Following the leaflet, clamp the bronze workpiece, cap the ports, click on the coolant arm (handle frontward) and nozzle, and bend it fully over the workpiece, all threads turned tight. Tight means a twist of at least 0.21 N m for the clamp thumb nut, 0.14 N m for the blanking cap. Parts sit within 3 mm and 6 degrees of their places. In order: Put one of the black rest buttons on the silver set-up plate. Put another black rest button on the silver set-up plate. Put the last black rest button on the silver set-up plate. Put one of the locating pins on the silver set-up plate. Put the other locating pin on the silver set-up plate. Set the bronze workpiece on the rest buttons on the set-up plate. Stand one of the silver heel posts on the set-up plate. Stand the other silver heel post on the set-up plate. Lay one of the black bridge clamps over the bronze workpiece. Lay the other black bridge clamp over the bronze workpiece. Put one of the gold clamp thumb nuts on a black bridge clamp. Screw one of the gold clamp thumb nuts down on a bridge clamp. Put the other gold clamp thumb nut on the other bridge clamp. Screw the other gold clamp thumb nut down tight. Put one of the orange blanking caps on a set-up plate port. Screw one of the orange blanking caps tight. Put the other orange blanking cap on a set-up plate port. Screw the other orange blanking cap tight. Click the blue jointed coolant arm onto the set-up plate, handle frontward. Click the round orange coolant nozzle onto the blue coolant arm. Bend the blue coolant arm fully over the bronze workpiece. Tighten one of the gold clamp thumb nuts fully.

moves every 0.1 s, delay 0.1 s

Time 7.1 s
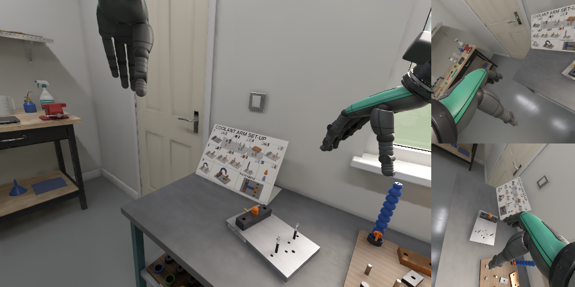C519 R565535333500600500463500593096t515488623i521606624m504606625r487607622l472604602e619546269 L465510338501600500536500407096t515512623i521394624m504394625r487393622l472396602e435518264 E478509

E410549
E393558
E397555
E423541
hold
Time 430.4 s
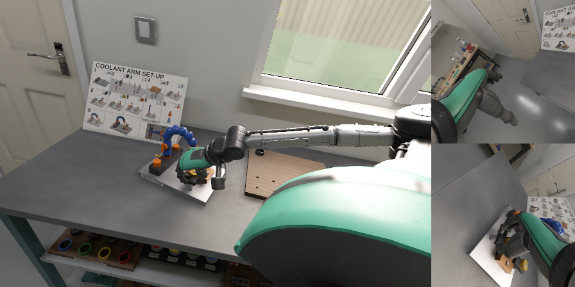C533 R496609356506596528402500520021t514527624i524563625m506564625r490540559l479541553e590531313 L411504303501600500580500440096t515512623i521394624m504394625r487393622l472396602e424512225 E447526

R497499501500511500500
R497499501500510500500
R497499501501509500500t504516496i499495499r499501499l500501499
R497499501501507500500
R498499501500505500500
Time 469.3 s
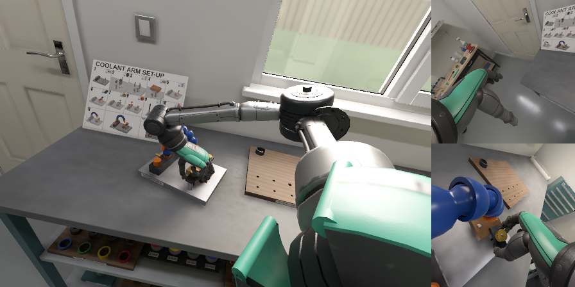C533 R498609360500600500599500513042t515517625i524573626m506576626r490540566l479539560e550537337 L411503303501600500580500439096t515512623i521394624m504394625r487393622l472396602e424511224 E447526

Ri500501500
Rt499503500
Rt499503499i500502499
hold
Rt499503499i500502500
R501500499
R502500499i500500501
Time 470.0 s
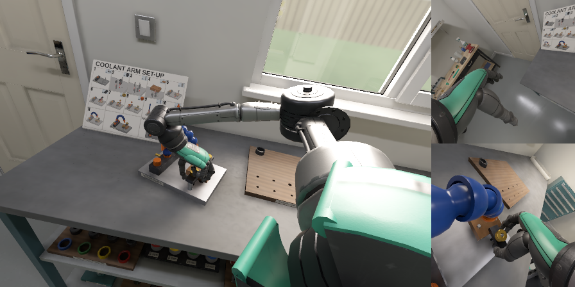C533 R498609360500600500599500513043t515517624i524575625m506576626r490540566l479539560e550537337 L411503303501600500580500439096t515512623i521394624m504394625r487393622l472396602e424511224 E447526

Rt499503500
hold
hold
Rt499504500i500501500
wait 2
R502500499
Ri500501500
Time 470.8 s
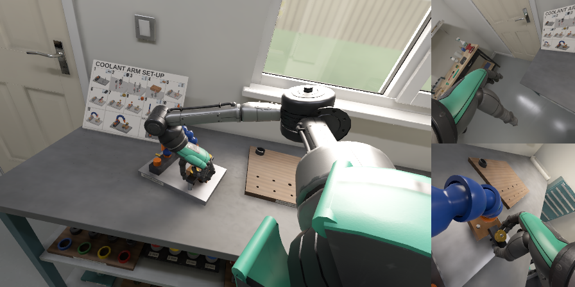C533 R499609360500600500599500513042t515518625i524575625m506576626r490540566l479539560e550537337 L411503303501600500580500439096t515512623i521394624m504394625r487393622l472396602e424511224 E447526

Ri500502500
hold
Rt499504499
hold
R500500501
R498500501
R498498501t500504500e498497500
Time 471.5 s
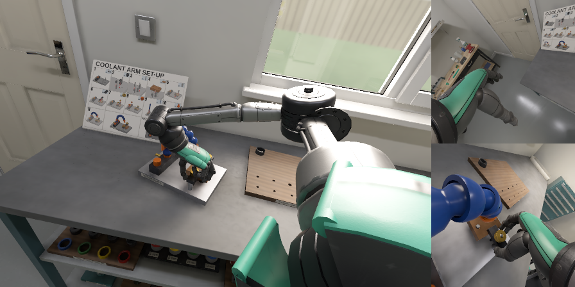C533 R499609360500600500599500513043t514518624i524576625m506576626r490540566l479539560e550537337 L411503303501600500580500439096t515512623i521394624m504394625r487393622l472396602e424511224 E447526

R499494501t500504500i500499500e498496500
R500491501500498501500e503495499
R500491501500496500500t500502500
R501493503500491500500t501500500
R500497504500485500500t500497500
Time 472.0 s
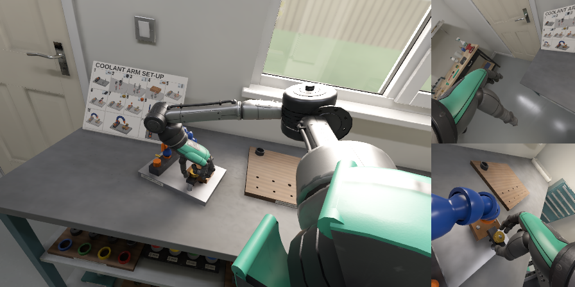C533 R498606361500600500599500517039t515522624i524576625m506576626r490540566l479539560e550536337 L411503303501600500580500440096t515512623i521394624m504394625r487393622l472396602e424511224 E447526

R500499505500481500500
R500499504500480500500t500497500
R501499503500481500500
R501499501500482500500
R500500500500481500500
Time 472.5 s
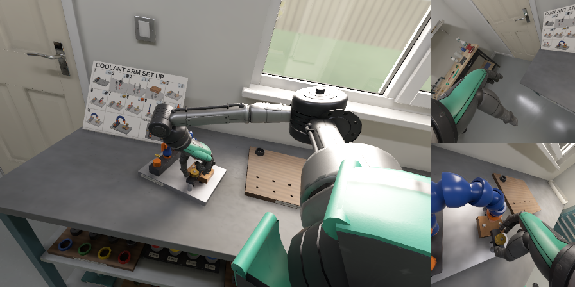C533 R498606363500600499588500547042t515519624i524576625m506576626r490540566l479539560e555536336 L411504303501600500580500440096t515512623i521394624m504394625r487393622l472396602e424511224 E447526

R500500500500477500500
R500500500500476500500
R501499499501479500500
R500499499501486501500
R500500500500493501500
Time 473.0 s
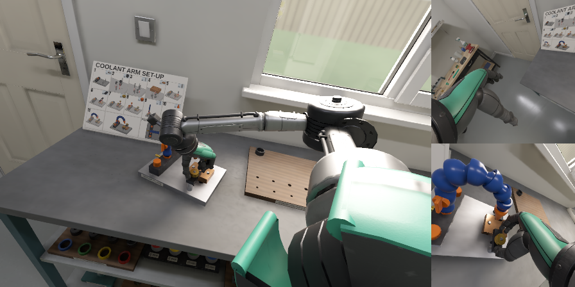C533 R498606362501600500565500576042t515518624i524576625m506576626r490540566l479539560e563539334 L411503303501600500580500439096t515512623i521394624m504394625r487393622l472396602e424511224 E447526

hold
hold
hold
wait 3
R500499499t500505500i500495500m500494500
R500499499501500499500
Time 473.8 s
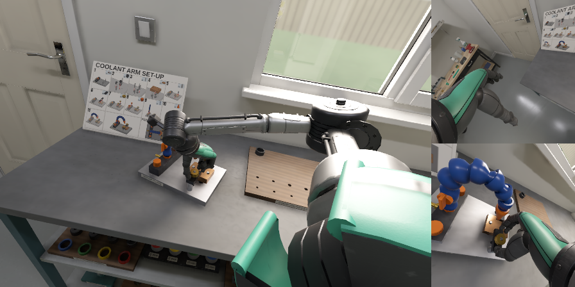C533 R498606362500600499562501578042t515519624i524576625m506576626r490540566l479539560e565540333 L411503303501600500580500440096t515512623i521394624m504394625r487393622l472396602e424511224 E447526

R499499499i500495500
Rt500504500i500495500m500494500
R500500500500501500500t500503500i500495500m500494500
Rt500503500i500495500m500494500
Rt500504500i500495500m500494500
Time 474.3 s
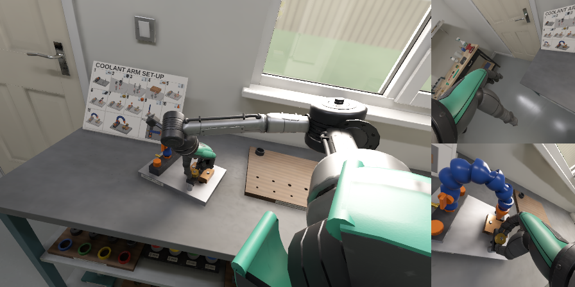C533 R498606362501600500563499578026t515525624i524567625m506566626r490540566l479539560e564539333 L411503303501600500580500440096t515512623i521394624m504394625r487393622l472396602e424511224 E447526

R500499499t500504500i500495500m500494500
R500499499500501500500t500499500i500495500m500497500
R500499499500502500500t500503499i500498499m500497498
R499500500500508500500t501511497i499495498m500494497r500501498l500500498
R499500499500516500500t502519495i498492497m500491496r500500497e484492506
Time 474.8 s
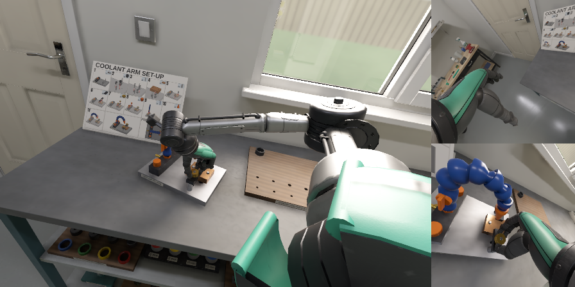C533 R498606362501600500565499576021t515526624i524563626m506562626r490540566l479539560e563539333 L411503303501600500580500440096t515512623i521394624m504394625r487393622l472396602e423511224 E447526

R499499500500525500500t502521494i498491497m500490496l501500497
R500499500500531500500i499490497r500500497
R500499500500534500500i499490497r500500497l501501497
R500499500500534501500t504519494m499489495
R500499500500529501500i498491497r500500497l500500498
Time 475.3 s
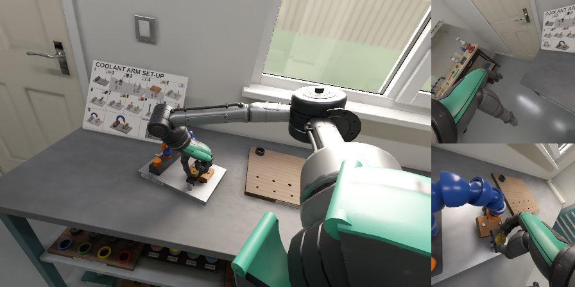C533 R498606362501600500593499537019t513528624i524562625m507562626r490540561l479540556e554536336 L411503303501600500580500440096t515512623i521394624m504394625r487393622l472396602e424511224 E447526

R500499500500523500500l500500498e489498502
R500499500500513500500
Rt506519494r500501497l500501498
R500499500500501500500
hold
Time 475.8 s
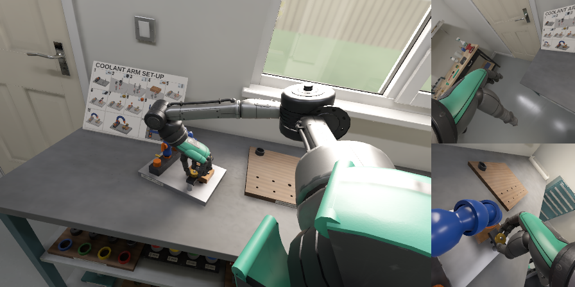C533 R498606362500600500599500511019t513528624i524562625m506562625r490541558l479540553e549536337 L411504303501600500580500440096t515512623i521394624m504394625r487393622l472396602e424511224 E447526

Rr500501499l500501499
R500499500500498500500t503510498i499495499m500495498
R500499500500496500500t499500500i500499500m500499500r500500501l500500501
R500499500500494500500t500499500i500501500m500501500r500499501l500499501
R500499500500493500500t500499500i500502500m500502500
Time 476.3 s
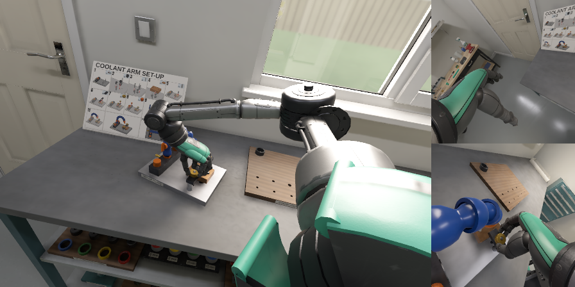C533 R498606362501600500599499515021t513527624i524563626m506562626r490541557l478541552e549536337 L411503303501600500580500440096t515512623i521394624m504394625r487393622l472396602e424511224 E447526

R500500500500493500500t500498500i500502500m500502500
R500500500500493500500t500498500i500503500m500503500
R500500500500489500500t501494500i500506500m500509500r500500502l500500502
R500500500500483500500t501496500m500507499r500500504l500500503
R500500500500474500500t501498500r500499504l500499503
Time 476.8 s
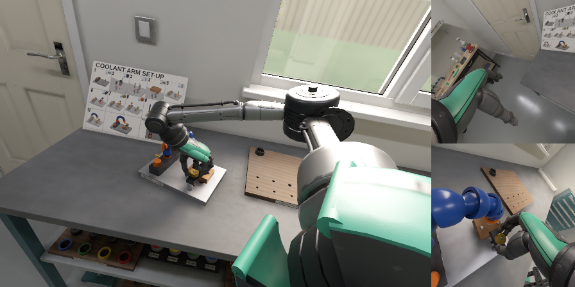C533 R498606362501600500595500530031t514523624i524568625m506569626r490540559l478540553e551536337 L411504303501600500580500440096t515512623i521394624m504394625r487393622l472396602e424511224 E447526

R500499499500466500500r500498503l500500503e521502495
R500499499500464500500t501501500r500500502
R501499499500470500500r500500502l501500502
R501500500501480500500r500501503l501499503
R500500500501490500500l500500501
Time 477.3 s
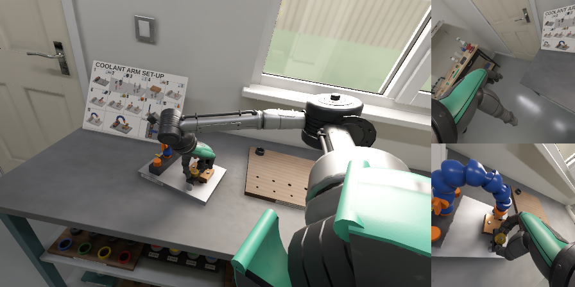C533 R498605362501600500567500574034t515522624i524571626m506572625r491540563l478540557e562538334 L411503303501600500580500439096t515512623i521394624m504394625r487393622l472396602e424511224 E447526

R500500500500496500500l500500501
Rl500500501
Rl501499501
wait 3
Rt500505500i500494500m500496500
hold
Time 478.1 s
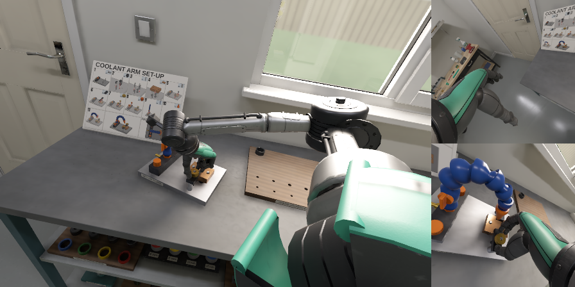C533 R498606362501600500562500578034t515522624i524571626m506572625r491540566l479539560e564539333 L411503303501600500580500439096t515512623i521394624m504394625r487393622l472396602e424511224 E447526

R499500499500499500500m500496500
Rt500499500i500494500m500496500
Ri500494500m500496500
R500499500i499499500m500496500
R500499500500499501500i499500499m500496500
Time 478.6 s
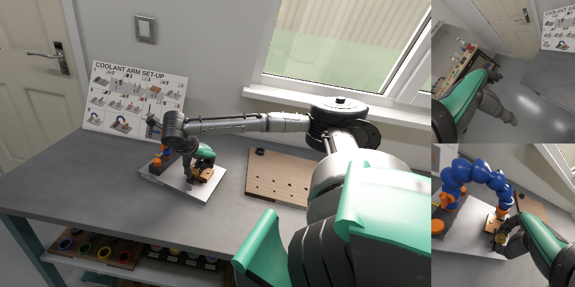C533 R498606362501600500562500579024t515525624i525563626m506565625r491540566l479539560e564539333 L411503303501600500580500440096t515512623i521394624m504394625r487393622l472396602e424511224 E447526

R500500500500500501500m500496500
R500500499500507500500t500502500i500497499m499500500
R499499499500516500500t501511498i499493499m500496498r499500499l500500499
R499499500500525500500t502520494i499488497m500492496r500500497l500500497
R499500500500531500500t502518495e474490508
